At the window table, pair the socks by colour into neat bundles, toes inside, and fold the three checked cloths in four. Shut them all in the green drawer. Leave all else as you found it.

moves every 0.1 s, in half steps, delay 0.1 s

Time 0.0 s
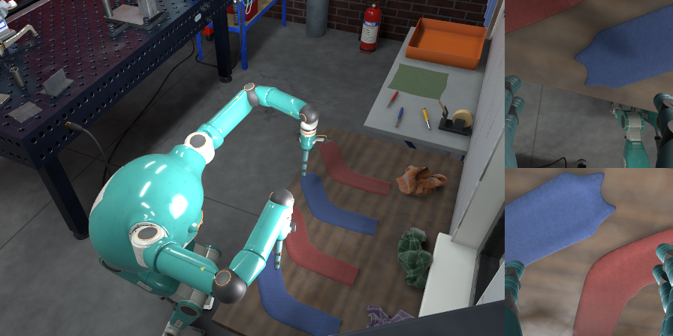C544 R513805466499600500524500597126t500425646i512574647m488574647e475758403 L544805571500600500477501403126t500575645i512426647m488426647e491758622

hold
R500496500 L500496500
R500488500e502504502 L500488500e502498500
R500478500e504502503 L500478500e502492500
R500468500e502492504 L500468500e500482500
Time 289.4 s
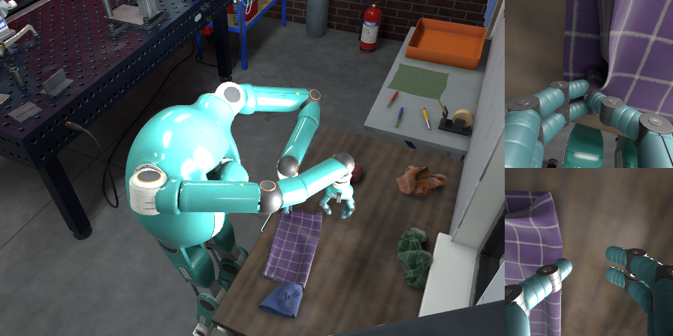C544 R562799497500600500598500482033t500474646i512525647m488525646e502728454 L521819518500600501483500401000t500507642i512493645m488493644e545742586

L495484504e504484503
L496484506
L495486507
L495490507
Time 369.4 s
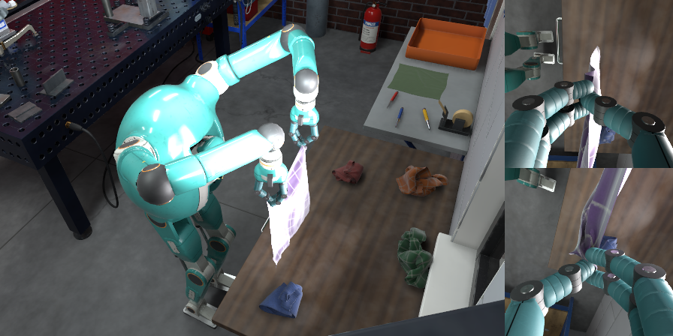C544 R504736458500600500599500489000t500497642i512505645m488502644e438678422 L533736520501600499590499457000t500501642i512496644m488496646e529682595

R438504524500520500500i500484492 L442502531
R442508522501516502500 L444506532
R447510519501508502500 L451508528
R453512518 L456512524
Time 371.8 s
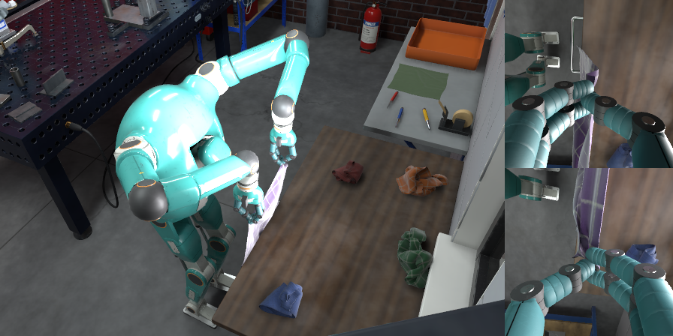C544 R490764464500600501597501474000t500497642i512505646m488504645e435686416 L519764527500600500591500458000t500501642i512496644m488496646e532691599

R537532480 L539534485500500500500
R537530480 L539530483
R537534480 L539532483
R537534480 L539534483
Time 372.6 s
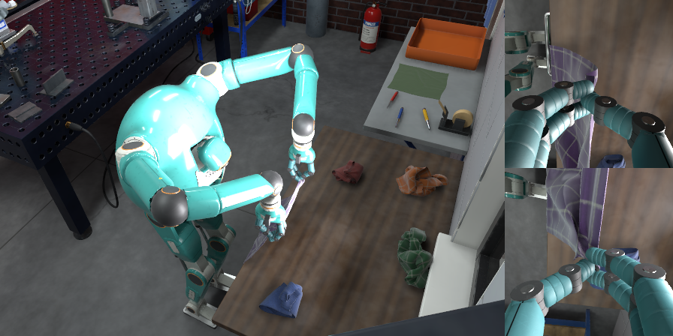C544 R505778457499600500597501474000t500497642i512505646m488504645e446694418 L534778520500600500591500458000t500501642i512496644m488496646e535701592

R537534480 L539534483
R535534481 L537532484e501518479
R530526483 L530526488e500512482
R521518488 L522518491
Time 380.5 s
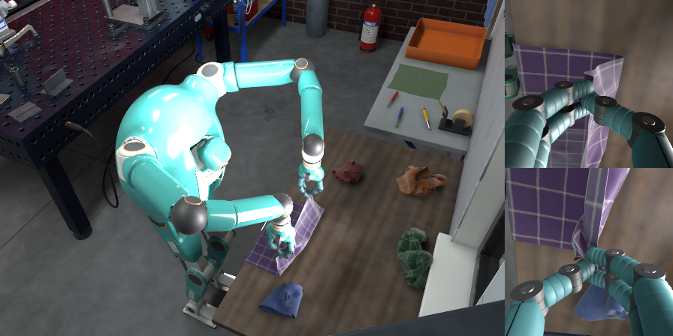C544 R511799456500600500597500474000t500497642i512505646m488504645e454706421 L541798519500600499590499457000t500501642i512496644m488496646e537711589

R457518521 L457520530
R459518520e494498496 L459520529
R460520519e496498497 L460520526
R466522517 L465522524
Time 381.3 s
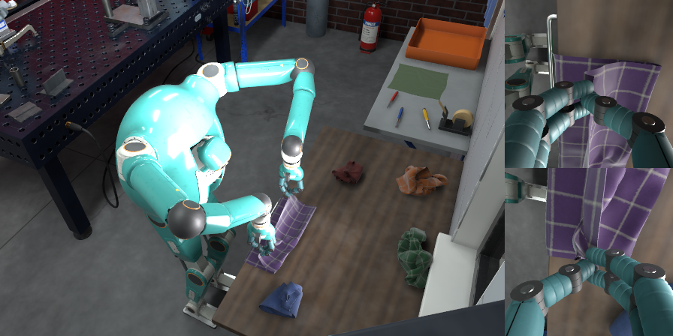C544 R495807465500600500597500474000t500497642i512505646m488504645e453708419 L524807528500600499590500457000t500501642i512496644m488496646e537715594

R481518507 L484518512
R488512503 L491510509
hold
hold
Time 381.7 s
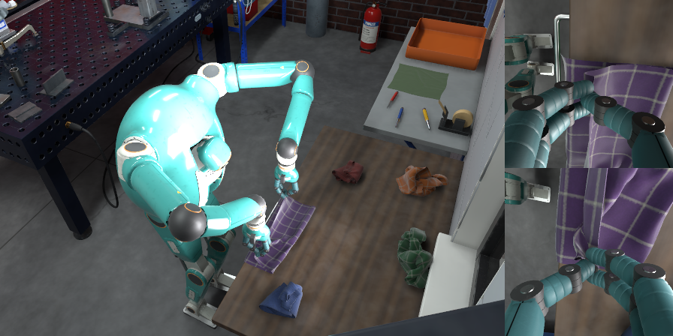C544 R492811466500600500597500474000t500497642i512505646m488504645e453710419 L521811530500600499590500457000t500501642i512496644m488496646e537717595

R496502497 L500502504
R495504498 L496504506
R496506500 L495508507
R494510501 L491510509
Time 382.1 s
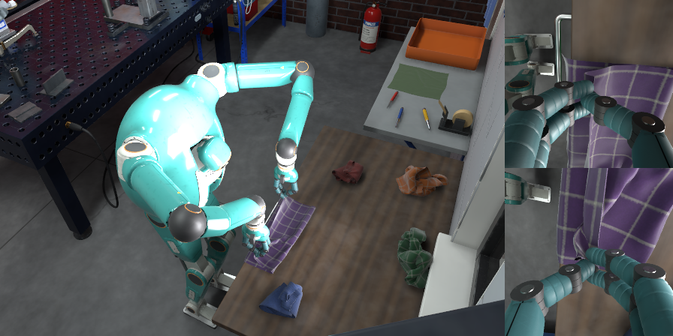C544 R492812467500600500597500474000t500497642i512505646m488504645e453710419 L520811531500600499590500457000t500501642i512496644m488496646e537717595

R494512501 L487512511
R494512501 L486514511502500499500
R492514502 L488514512e499502498
R491514500 L488514512
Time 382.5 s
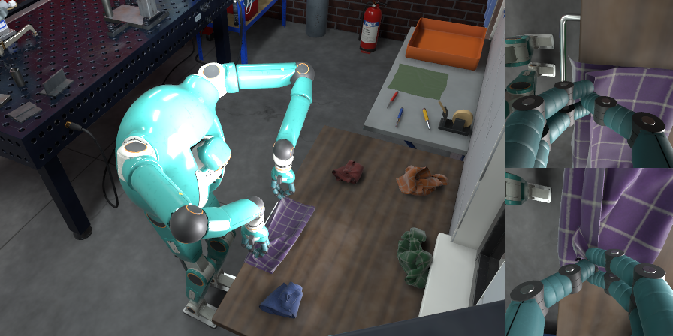C544 R491814467500600500597500474000t500497642i512505646m488504645e453711419 L518814532500600500590500457000t500501642i512496644m488496646e537719595

R491514500 L487514511
R493514499 L487518511
R493514499 L487518511
R493514499 L487516511
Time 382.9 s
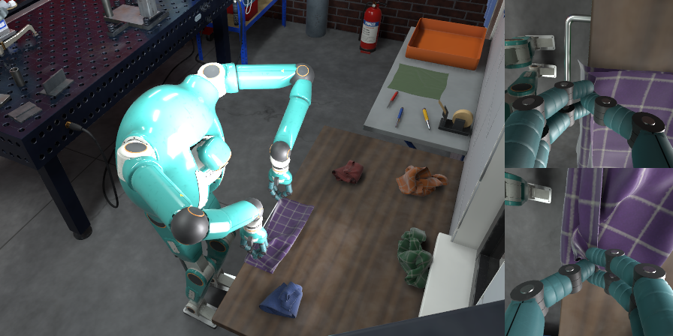C544 R490816468500600501597500475000t500497642i512505646m488504645e454713419 L515817534500600500590500457000t500501642i512496644m488496646e537721595

R493514499 L489516510
R493512499 L492514511
R495510498 L494512510
hold
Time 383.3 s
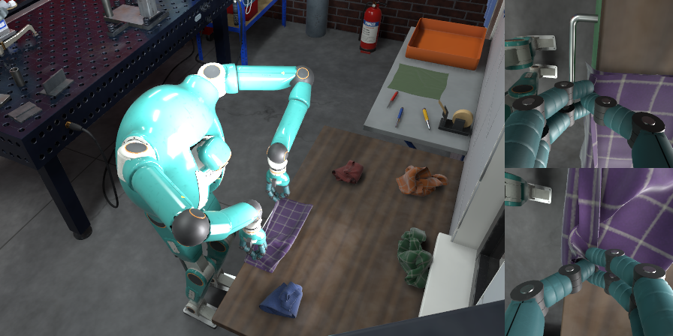C544 R489819469500600501597500474000t500497642i512505646m488504645e454715419 L513820535500600499590500457000t500501642i512496644m488496646e537723595

R496504497
hold
hold
L496500506
R496502495 L494500510
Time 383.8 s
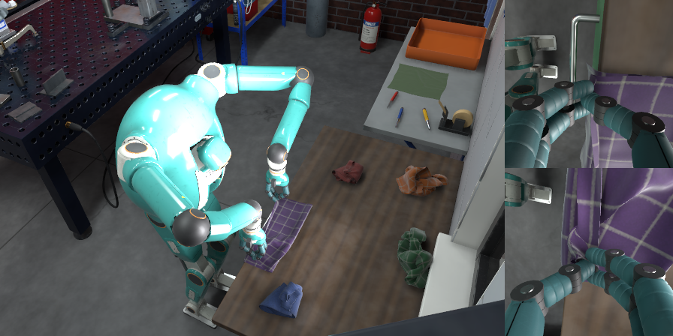C544 R489819469500600501597500475000t500497642i512505645m488504645e454715419 L513820535500600499590500457000t500501642i512496644m488496646e537724595

R495502494 L490500512
L490500512
R496502493498502501500
hold
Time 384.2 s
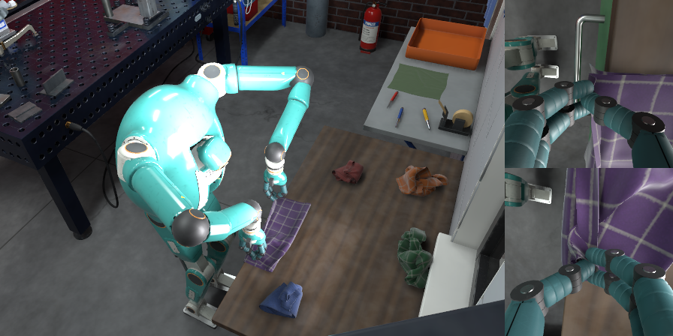C544 R488819469500600501597500475000t500497642i512505645m488504645e454715419 L511820536500600499590500457000t500501642i512496644m488496646e537724595

hold
R496502495 L499502507
R494502496t500511494i500489495m500491495 L497502508t500485491
R494502496t500499500i500499499m500500499 L495500509t500491495i500508496m500511494
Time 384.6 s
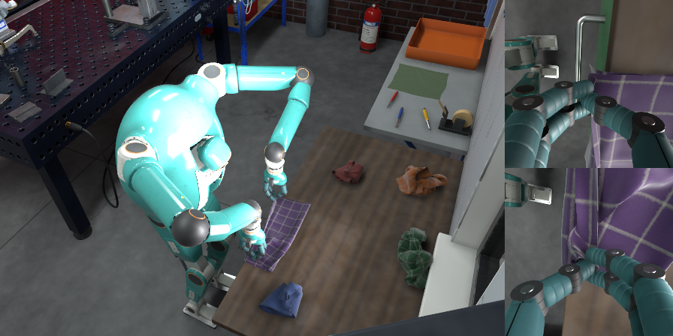C544 R488819469500600501597500474000t500497642i512505645m488504645e454715419 L510820536500600499590500457000t500501642i512496644m488496646e537724595

R491502495t500491503i500506501m500507501 L495500509t500502500i500499500m500501498
R491502495t500486503i500510501m500511501 L497500508t500513503i500490502m500490500
R492502497t500489503m500507501e503494501 L495502507t500512504i500492503m500493501
R493500504t500490501i500509500m500508500 L495500503t500517504i500487502m500487501
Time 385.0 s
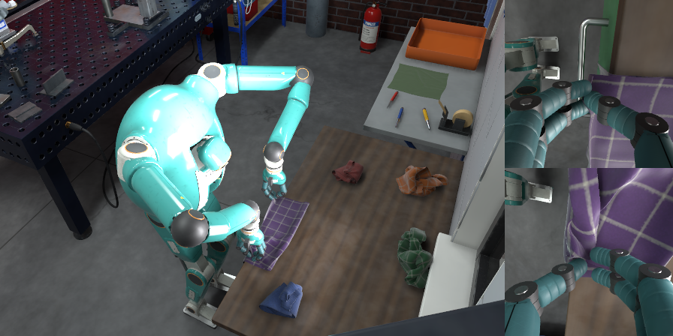C544 R487819468500600500596500474007t500487645i512511646m488512646e453715419 L510820537500600500590500457000t500507643i512492645m488492646e537724596

R494500505t500496500i500505500m500504500 L495500503t500508502i500494501m500494501
R495500504t500495500i500506500m500506500 L494498501t500507500i500493500m500493500
R495500503 L494500501t500502500i500497500m500497500
R495500503t500495500i500505500m500506500 L495500503t500504500i500495500m500495500
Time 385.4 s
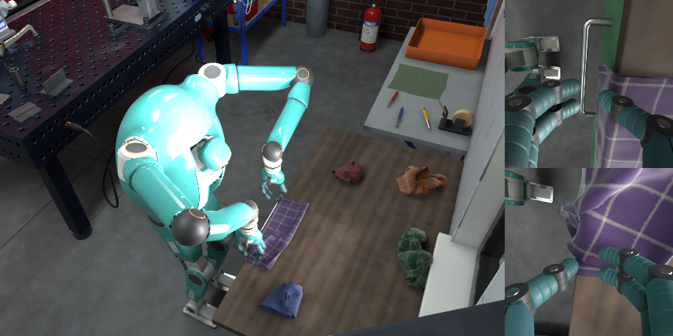C544 R485819469500600500596500474021t500480646i512519646m488518647e454715419 L508820538500600500590500457019t500519646i512483647m488483647e537724596

R495500503m500504500 L495500503t500503500
R495500503t500495500i500505500m500505500 L495500503t500505500i500494500m500494500
R495500503 L495500503t500503500i500497500m500497500
R495496503t500495500i500505500m500505500 L496496502t500505500i500495500m500495500
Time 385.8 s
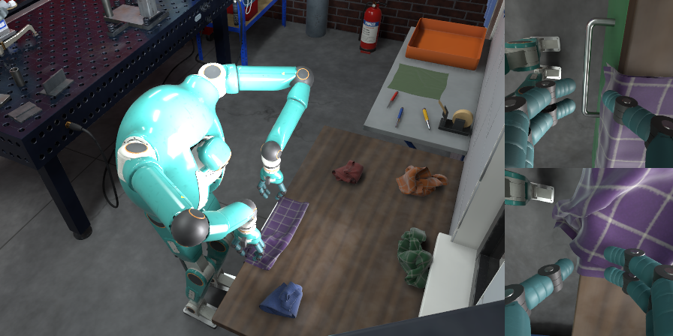C544 R484819469500600500596500474032t500475646i512524646m488524647e454715419 L507820538500600500590500457028t500523646i512478647m488478647e537724596

R492488502 L497488504
R491468500 L497470508e500472509
R491452500 L497454512e499460516
R491446500 L498446514e497458521
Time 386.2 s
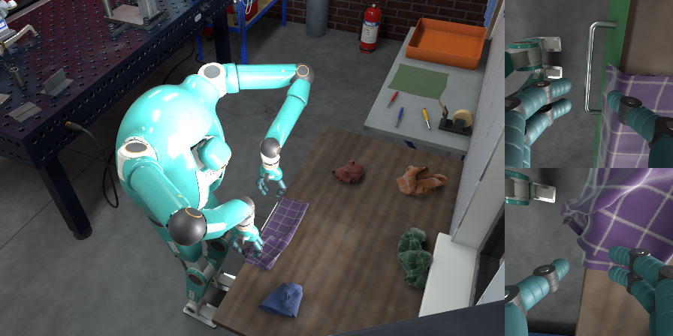C544 R483814470500600500596500474039t500471646i512527646m488528647e452712418 L507815540500600500590500457036t500527646i512474647m488474647e537722597

R490448498 L500450513500500500500e497462521
R492456497 L500458509
R495468498 L499470507
R497484499 L500484504
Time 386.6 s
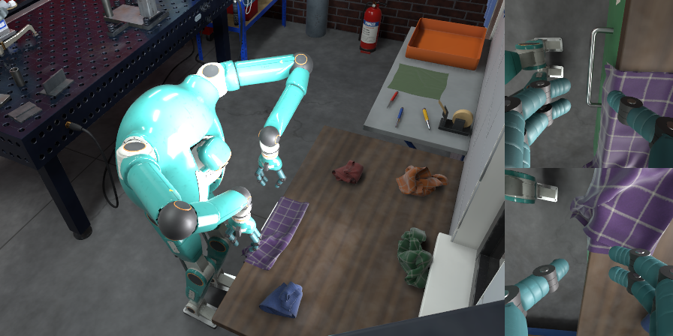C544 R481804469500600500596500474040t500471646i512528646m488528647e448705416 L506805542500600499590499457036t500527646i512474647m488474647e537714601

hold
hold
hold
hold
B496501500
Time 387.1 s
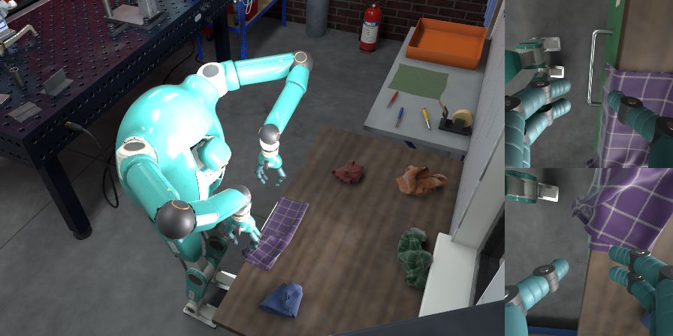C544 R481803469500600500596500474040t500471646i512528646m488528647e447703416 L507804542500600500590500457036t500527646i512474647m488474647e536712603

B485504501
B475508502
B472509502
B481506501
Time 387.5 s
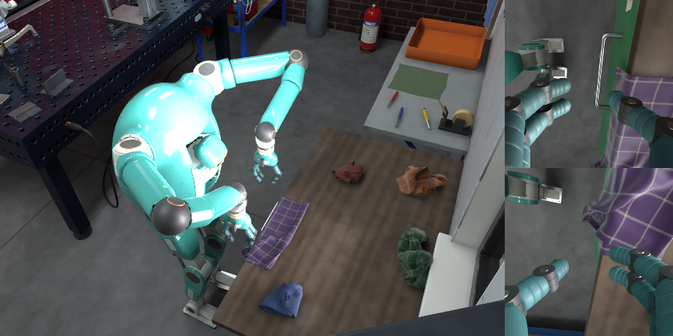C544 R475803474500600500597500474040t500471646i512528646m488528647e443703420 L501804547500600500591500458036t500527646i512474647m488474647e532712607

hold
R507506492
hold
hold
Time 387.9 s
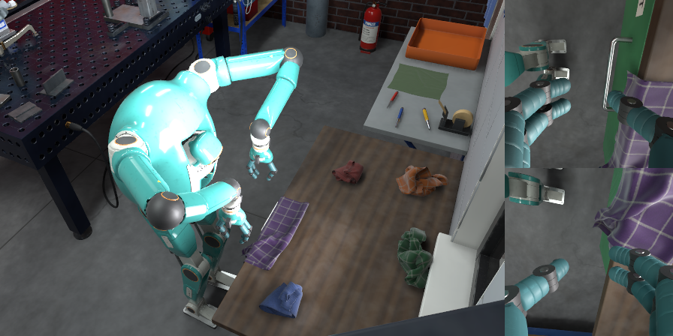C544 R473803476499600500597501474040t500471646i512528646m488528647e439703424 L499804550500600500591500458036t500527646i512474647m488474647e528712610

hold
hold
hold
L501500497
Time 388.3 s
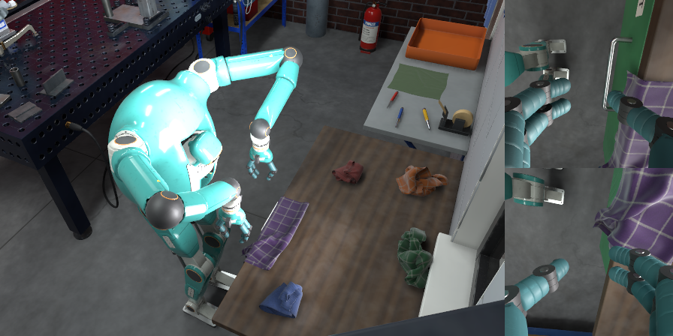C544 R473803477500600500597500474040t500471646i512528646m488528647e440703423 L498804550500600500591500458036t500527646i512474647m488474647e528712610

hold
hold
hold
hold
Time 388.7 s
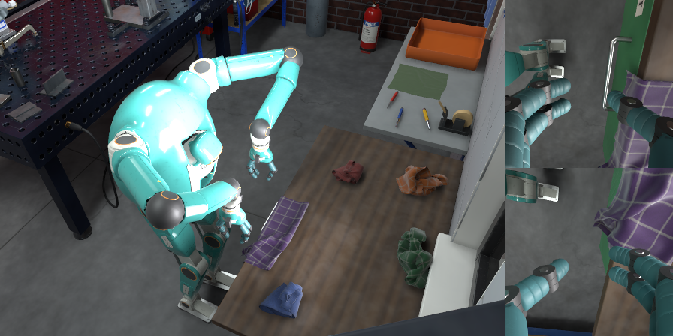C544 R473803477500600500597500474040t500471646i512528646m488528647e440703423 L498804550500600500591500458036t500527646i512474647m488474647e528712610

hold
hold
hold
R500502500499498498500t500496500i500504500m500504500 L500502500499508498500t500507500i500493500m500493500
R500502500499496498500 L502502499496516497500t500510500i500490500m500490500
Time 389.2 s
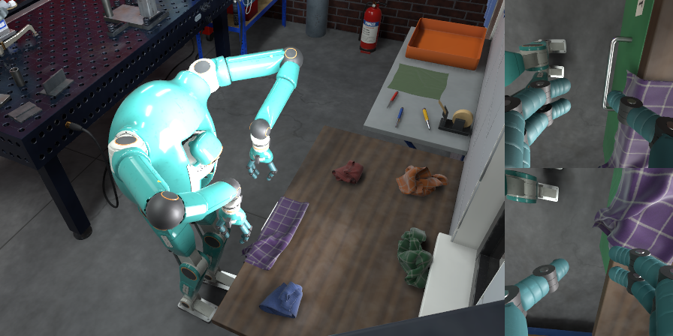C544 R473803477500600500597500474040t500471646i512528646m488528647e440703423 L498804550501600500590499457037t500527646i512474647m488474647e528712610

R499502503496492497500 L502502499493524495500
R499502503496490495500 L503502501492530493500
R499502503496488495500 L503502501491534491500
R500504500496488495500 L504502500491534491500
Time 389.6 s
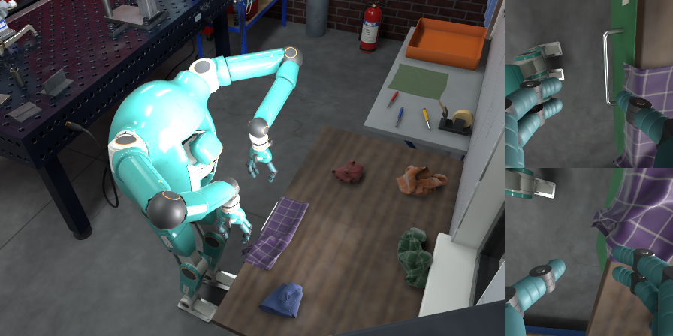C544 R473803477503600498598497480047t500467646i512531646m488532647e440704424 L499804550504600494580493440055t500537646i512465647m488465647e528712612

R500504500497490493500 L504502498492534493500e498494510
R498502501497490493500 L504502498492534493500
R498502501496490495500 L504500498491534491500
R501502502496490495500 L503502501491534491500
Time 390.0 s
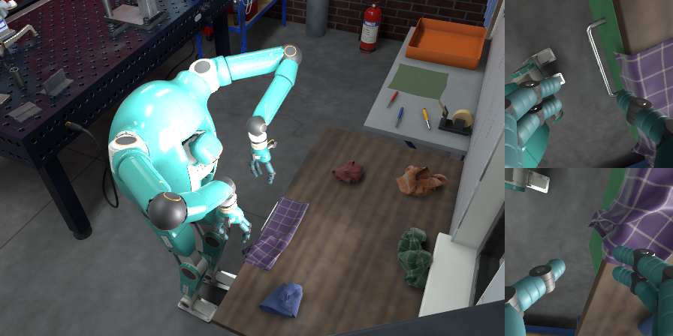C544 R473804477508600495599492489047t500467646i512531646m488532647e441704424 L500805549508599486561484422056t500537646i512464647m488464647e527712614

R499504503496488495500 L503504501491534491500
R499504503496488495500 L504502500491534491500
R499504503497490495500 L504502498492534493500e494490516
R501502502497490493500 L504502498492534493500
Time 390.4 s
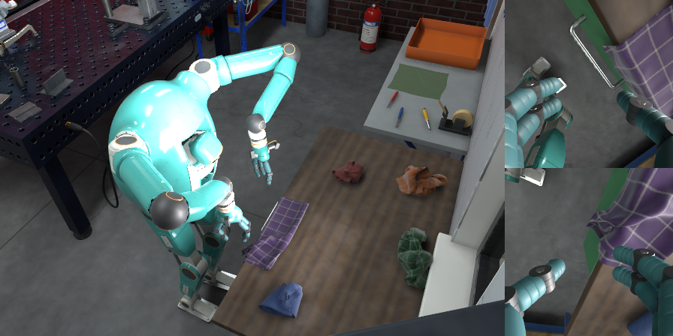C544 R473805477512599493599488498047t500467646i512531646m488532647e442705424 L501805549510597477538475411056t500537646i512464647m488464647e526712619

R500502500495488494500 L504502500491534491500
R498504501496488495500 L503504501492534493500
R499504503496490495500 L504502500492534493500
R498504501496490495500 L505500497491534491500
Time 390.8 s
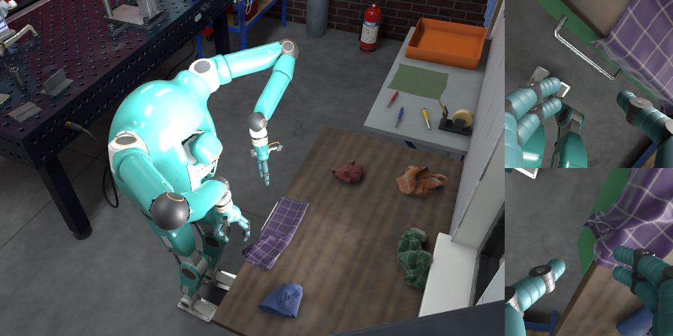C544 R473805478517598491598484506047t500467646i512531646m488532647e442705424 L501806549509595469512468406056t500537646i512464647m488464647e525711623

R498504501496490495500 L504502498491534491500e494490516
R499502503497490495500 L504502500492534493500
R501502502497488493500 L505502497492534493500
R500504500495488494500 L504504498491534491500
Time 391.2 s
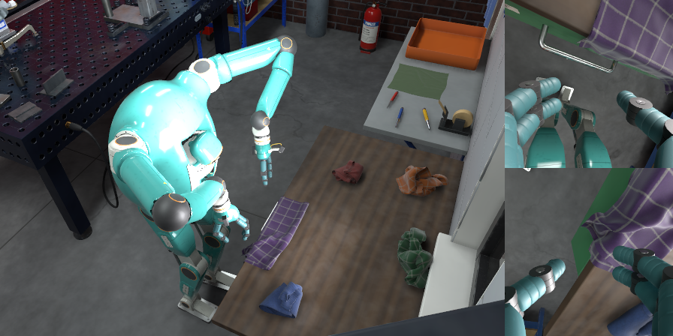C544 R473806478521597490597480514047t500467646i512531646m488532647e442707425 L502806548506592461485462409056t500537646i512464647m488464647e523709626

R498504501494488496500 L502504499492532484500
R499504503494490496500 L502506499494528478500
R501506502492490497500e516502510 L502508499494526478500
R501506502492488497500 L500508500494528478500e496528520
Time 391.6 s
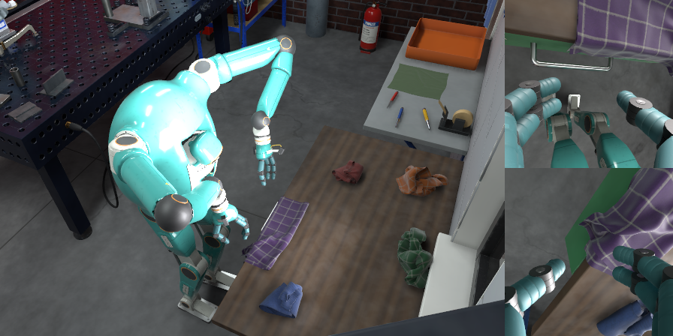C544 R473807478526596488595478524047t500467646i512531646m488532647e443708425 L503807548508589455459462417056t500537646i512464647m488464647e523710629

R501506502494488496500 L501508502493528477500e492534526
R499506503494488496500 L503508501493526477500e491534527
R501504502491488495500 L502506499493526477500e488532526
R499506503492488497500 L500510500493528477500e488534526
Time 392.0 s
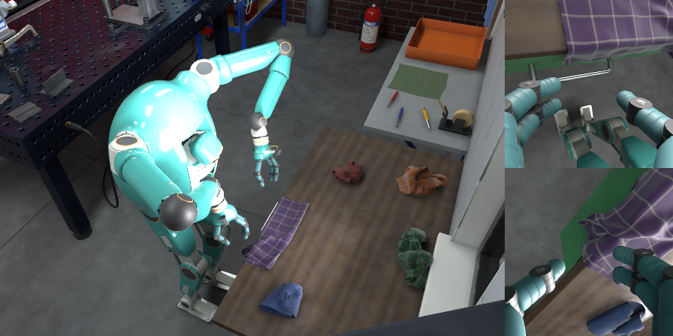C544 R473808479530594485591477534047t500467646i512531646m488532647e446709427 L503809548513585449437467430056t500537646i512464647m488464647e521716634

R499506503492488497500 L502510499493528477500e479546539
R499506503494488496500 L502508499494526478500e471558550
L503504501498514486500e479538535
hold
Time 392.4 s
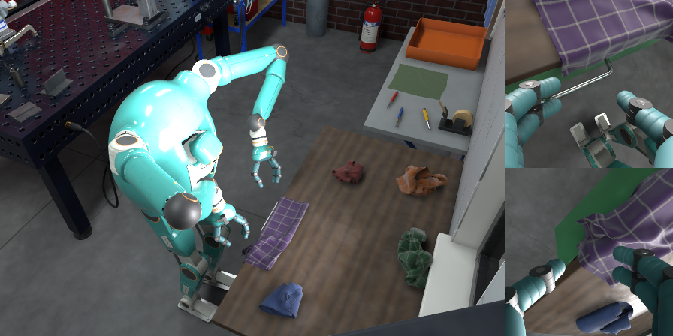C544 R473809479533593483587476543047t500467646i512531646m488532647e449710428 L503810548516581443420477445056t500537646i512464647m488464647e517726641

R502498499499500498500
L500500500
hold
L498500501499502498500
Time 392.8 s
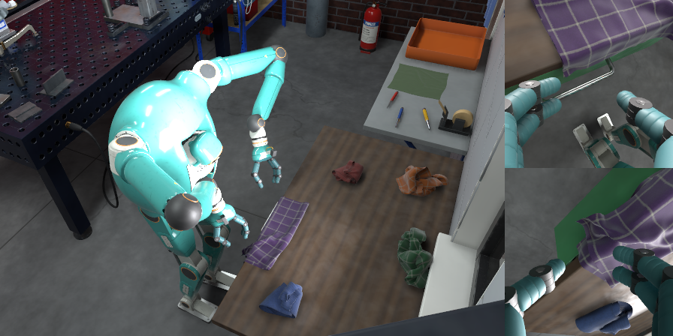C544 R473809479534592483587476543047t500467646i512531646m488532647e449711428 L504810548517580443420478445056t500537646i512464647m488464647e516728643

R500504500497494499500 L499504498496512491500e483526524
R501506502495490498500 L500506500494522483500e465550543
R499506503492488497500 L502508504494526478500e458554547
R499504503491488495500 L503508501495528476500e457548541
